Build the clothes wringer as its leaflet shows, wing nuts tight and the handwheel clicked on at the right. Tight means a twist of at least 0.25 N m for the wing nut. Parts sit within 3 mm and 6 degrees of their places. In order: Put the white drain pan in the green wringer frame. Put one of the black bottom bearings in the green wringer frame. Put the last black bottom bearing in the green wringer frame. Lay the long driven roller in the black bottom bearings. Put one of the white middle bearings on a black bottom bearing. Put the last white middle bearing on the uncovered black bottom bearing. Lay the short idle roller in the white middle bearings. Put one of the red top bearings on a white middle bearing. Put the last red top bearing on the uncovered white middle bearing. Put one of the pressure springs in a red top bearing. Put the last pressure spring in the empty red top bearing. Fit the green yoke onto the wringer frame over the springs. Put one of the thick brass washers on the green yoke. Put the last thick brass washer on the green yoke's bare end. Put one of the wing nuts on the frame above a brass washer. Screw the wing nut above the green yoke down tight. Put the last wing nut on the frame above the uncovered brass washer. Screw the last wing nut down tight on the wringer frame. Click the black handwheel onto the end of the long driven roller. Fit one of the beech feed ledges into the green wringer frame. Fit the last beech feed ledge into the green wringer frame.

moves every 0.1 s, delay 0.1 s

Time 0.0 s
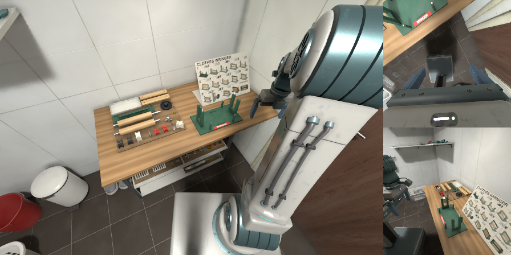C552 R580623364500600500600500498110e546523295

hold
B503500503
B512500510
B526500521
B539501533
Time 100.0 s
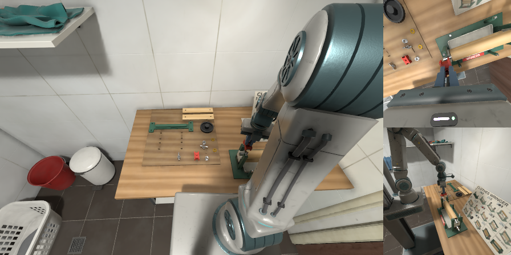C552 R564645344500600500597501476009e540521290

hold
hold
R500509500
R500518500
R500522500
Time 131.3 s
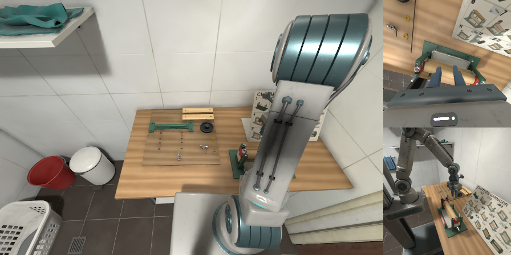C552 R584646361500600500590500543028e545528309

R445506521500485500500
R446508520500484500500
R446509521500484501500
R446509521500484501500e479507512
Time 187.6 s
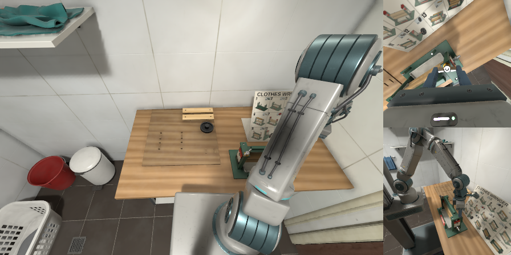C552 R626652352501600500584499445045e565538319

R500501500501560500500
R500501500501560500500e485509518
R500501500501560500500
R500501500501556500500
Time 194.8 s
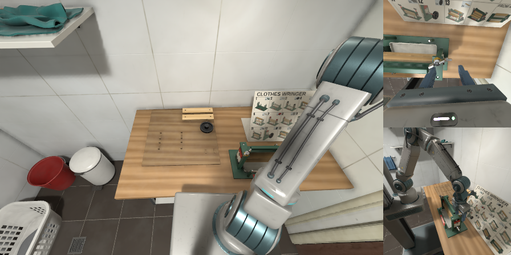C552 R631652349501600500598499518056e573537313

R485501504
R492501509
R498501510
hold
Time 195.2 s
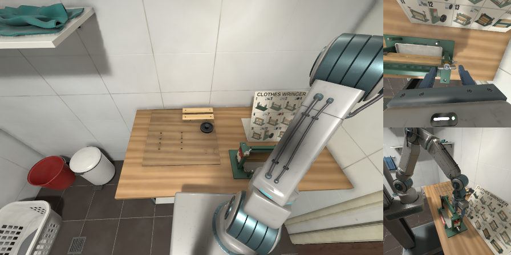C552 R626653351502600500598498519056e569536314

hold
hold
hold
R500500499500503500500
R500501499500505500500
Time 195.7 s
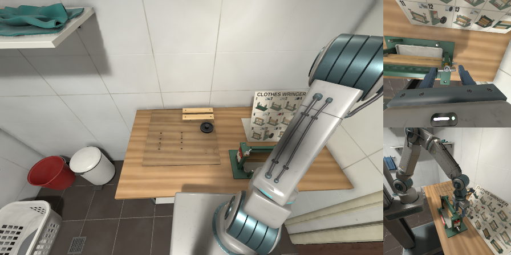C552 R626653352501600500598499519056e570537314

R500501499500505500500
R500501500500504500500
hold
hold
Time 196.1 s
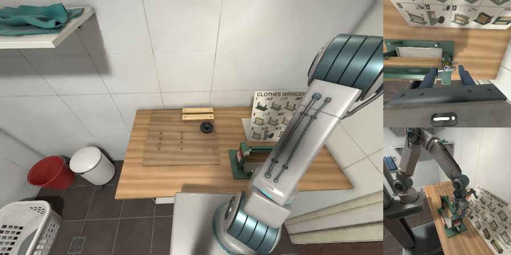C552 R626653351501600500599499513056e569537315

hold
R500499500500500500460
R500499500500500500460
R500500500500500500460
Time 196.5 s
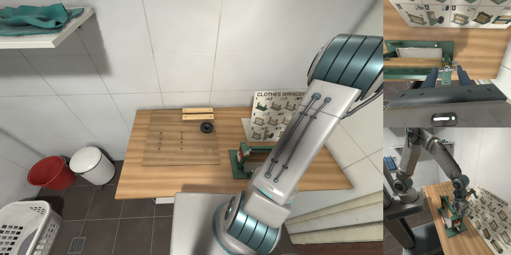C552 R626653352501600500599499512045e569537315

R500500500500500500490
R500500500500505500490
R500500500500514500490
R500500500500527500500
R500500500501539500500
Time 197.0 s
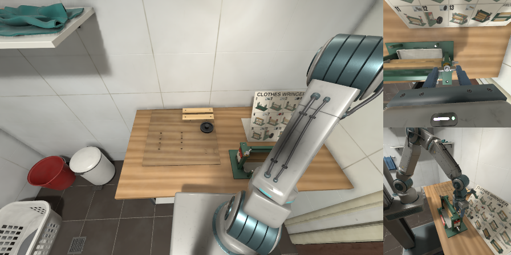C552 R626653352501600500600499504045e569537315

R500500500501541500500
R500500500501535500500
R500500500501527500500
R500500500501523500500
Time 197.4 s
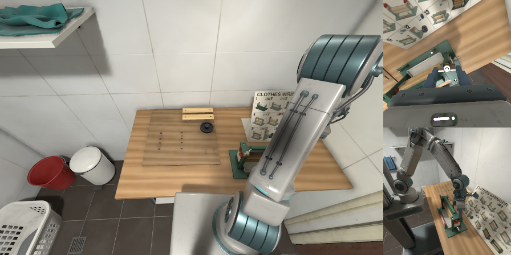C552 R626653351501600500590499456045e566538319

R501500500501518501500
R501500500500510501500
hold
hold
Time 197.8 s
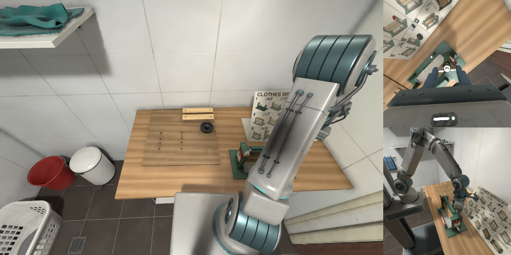C552 R626653352501600500577499437045e565538320

R500500500500501499511
hold
R500500500500501500500
hold
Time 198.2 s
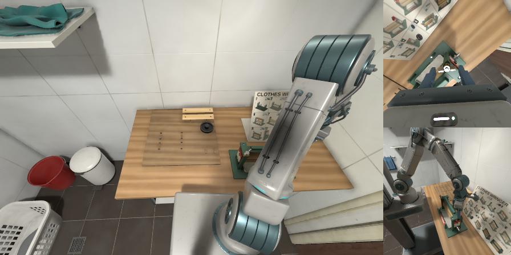C552 R626653352501600500577499436056e565538320

hold
hold
R499488500
R497478503500501499500
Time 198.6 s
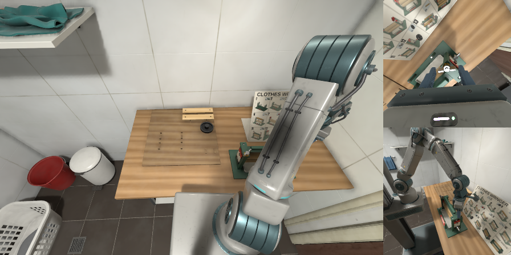C552 R626653352501600500576499436056e565538320

R487479515501504496500
R474491529501507492482
R464501541502510489500e458501514
R461504543502511488500
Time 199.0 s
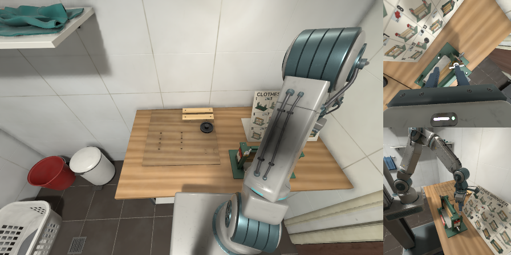C552 R619646359508600501572495431038e558535319

R459506541503511487500
R457508539503511487500
R454512535504512487500
R453514532505511488500
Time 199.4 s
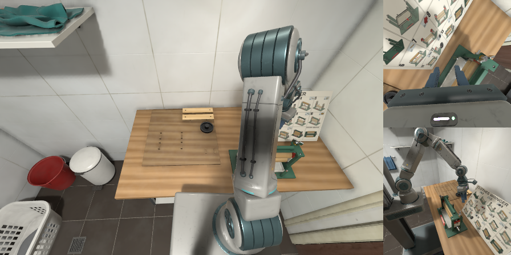C552 R603649375526597502558486420038e538538326

R451516526506511488500
R450518523507510488500
R448520520507510488500
R449520519507510488500
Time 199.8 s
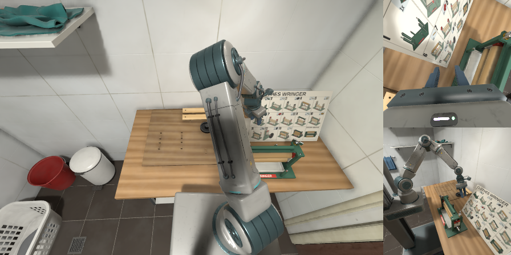C552 R584656386542590505543485411038e514547331

R449520518507510488500
R449520518507510488500
R448520518507509488500e435562490
R449520518507510488500e441565486
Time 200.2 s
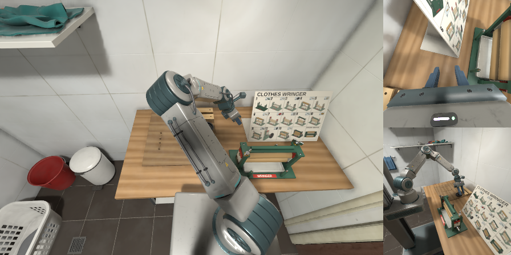C552 R563663393558582506528487405038e487565331

R448520518507510487500e451566485
R449520518507510488500e463563486
R451519517507509488500
R454518515507508489500
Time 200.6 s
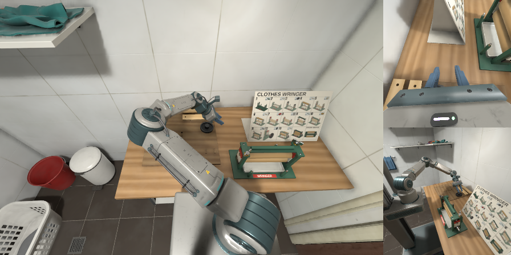C552 R543671400571570505513493401038e467591326

R461516512506507491500
R471514510504505493500
R484513506502503496500
R493512503
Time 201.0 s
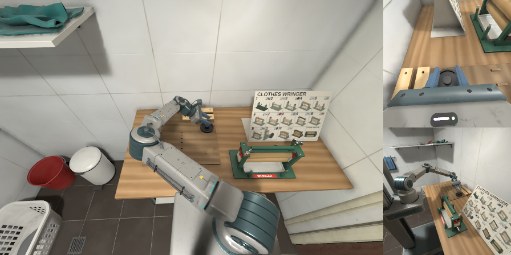C552 R528677405580560503504500400038e462610323

R499508500
hold
hold
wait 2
R500508501
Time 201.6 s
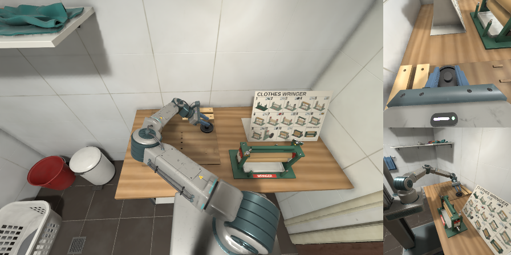C552 R527680405580560503503500400038e462613324

R501517501
R501523500
R501522500
R500518500500500501500
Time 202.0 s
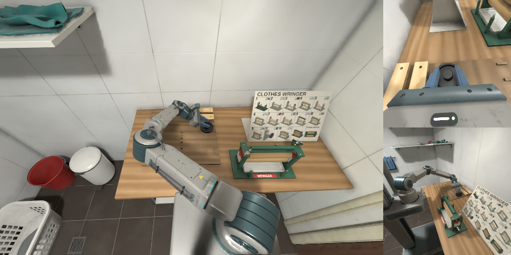C552 R527685405580560503503500400038e463616324

R500513500
R500506500
hold
R500500500
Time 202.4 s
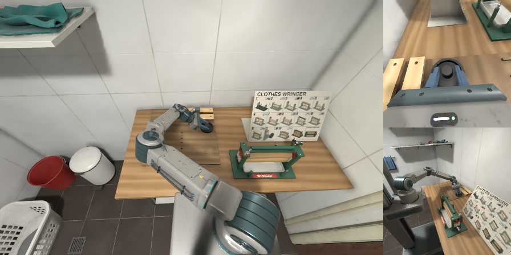C552 R527691405580561503503500400038e463619325

R500500500500500500462
hold
hold
hold
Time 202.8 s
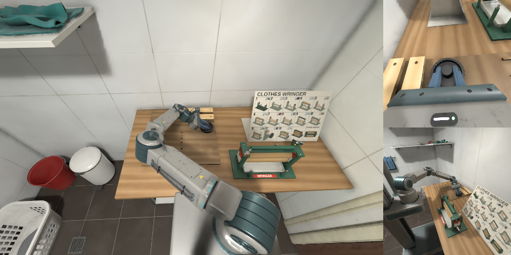C552 R527691405579561503503500400027e463619325

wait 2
R502489499
R506478497500500502500
R517469491500500507500
R530468485499501513500
R538466481499501516500e511436503
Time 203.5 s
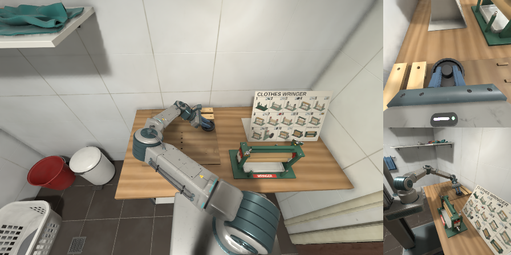C552 R530684404577564503504500400027e463612325

R540465480500501517500e520432506
R539465480500500516500
R540465480500500516500
R540465480499500517500
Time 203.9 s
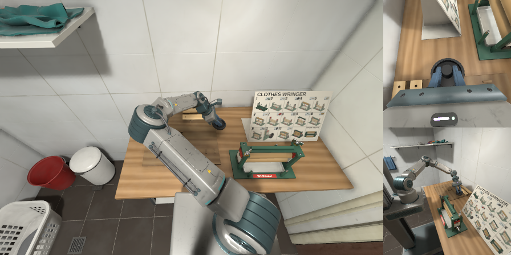C552 R545671396561579502503500400027e470585327

R540464480499501517500
R539464480499500517500
R539465480500500516500
R539464480500500516500
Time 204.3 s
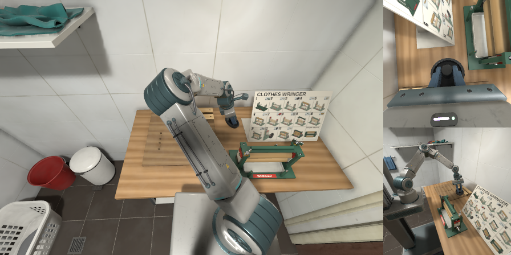C552 R561657388541591501503500400027e490559328

R539464480500501517500
R540466479499501517500
R542470478499500518500
R545476477499500518500
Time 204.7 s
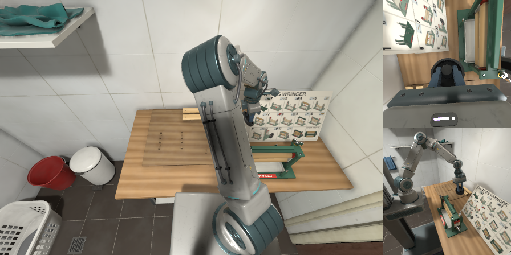C552 R576643380519598501502501400027e513541324

R548482476500500518500e553492501
R550489475500500517500
R549494475500500517500
R550499474499501517500
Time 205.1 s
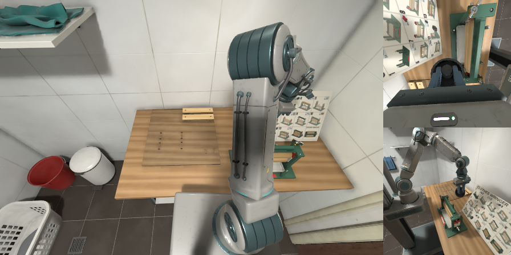C552 R595635371494600500503501400027e535537324

R550502474499501517500
R550503474499500517500
R550502474500500517500
R551502474500500517500
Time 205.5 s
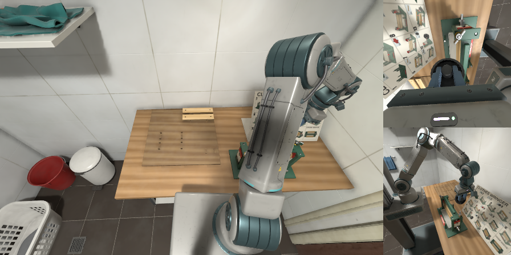C552 R615635360471596499502500400027e558543329

R551503474500500516500e564537504
R549509475499500516500
R544518478499501515500
R534533483500501511500
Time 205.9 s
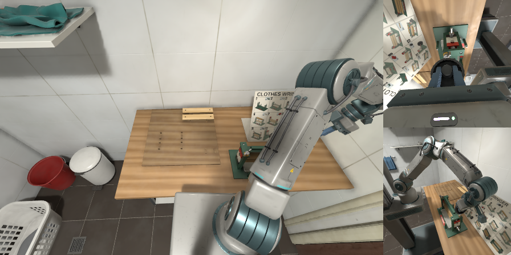C552 R635637350450586499502500400027e583557330

R522547489500500507500
R509556495500500503500
R503559499500500501500
R500557500e510532509
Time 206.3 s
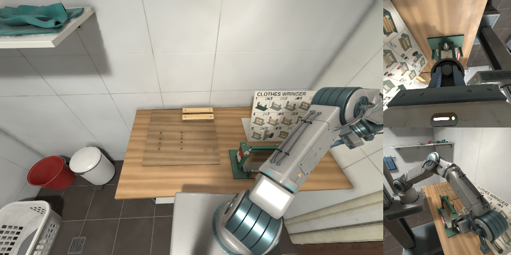C552 R645654345439580499502499400027e600574329

R500553501
R500544501
R500535500
R500524499
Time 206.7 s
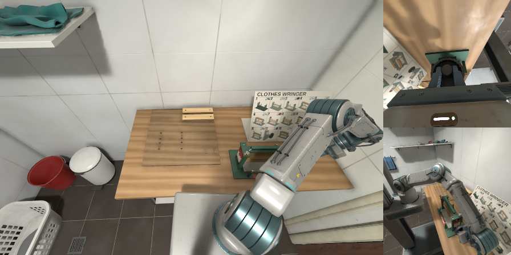C552 R645675345439579499501500400027e604587332

R500516499
R500508500
R500503500
hold
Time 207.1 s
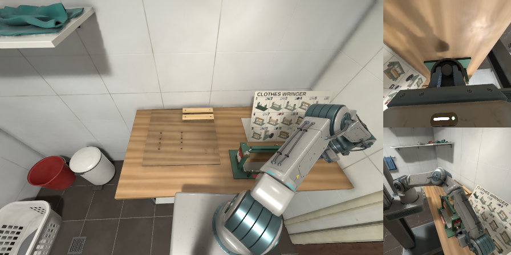C552 R645683345439580499501500400027e606591332

hold
hold
R495500500
R491500499
R489500500
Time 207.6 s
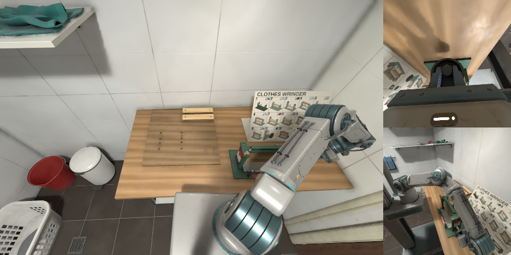C552 R644683345440580499501500400027e605591332

R491499500
R492499500
R490499500
R487500500
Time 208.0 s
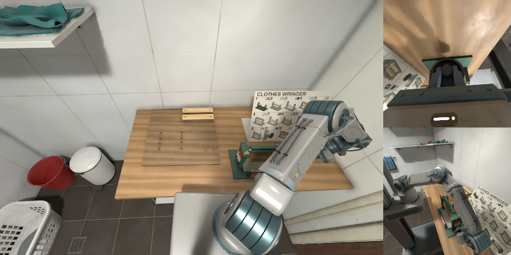C552 R641683345440580499501500400027e603588334

R483500501
R480500501
R477500501
R478500502
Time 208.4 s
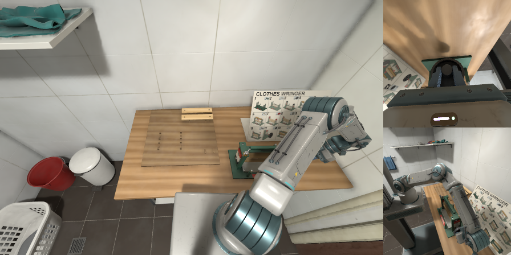C552 R639683345442581500501500400028e600585334

R494501501
R495501500
hold
hold
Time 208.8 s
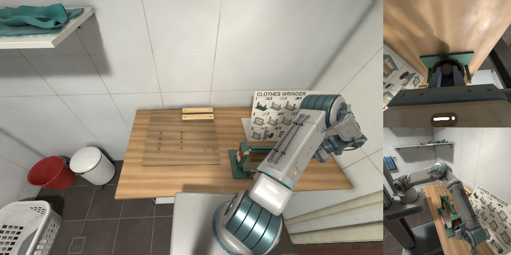C552 R636682345441581499501500400027e599584335

R499501500
R503501500
R507501500
R509501500500501501500
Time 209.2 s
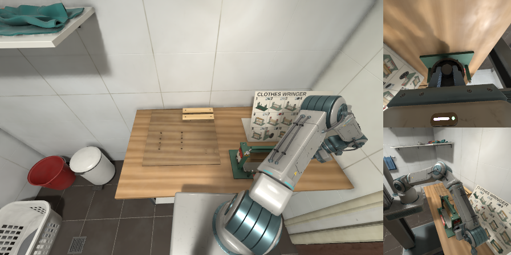C552 R637682345440580499501500400027e600585335

R507501500
R504501500
hold
hold
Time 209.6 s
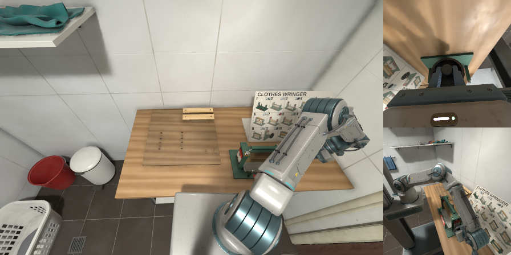C552 R639682345439580499501500400027e602587334

R502501499
R500501499
R498501499e496500504
R497501500
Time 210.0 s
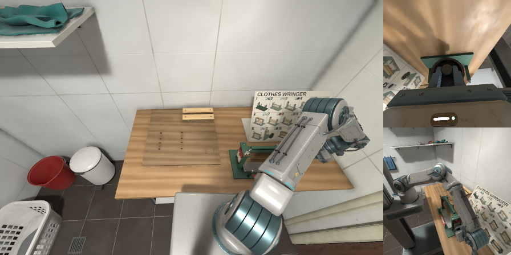C552 R638682345439580500501500400027e602586334

R497501500
hold
R499501500
hold
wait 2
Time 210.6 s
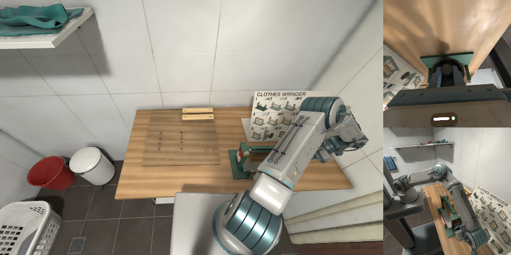C552 R637683345440580499501500400027e600586335

R500501500500500500510
R500501500500500500508
R500501500
hold
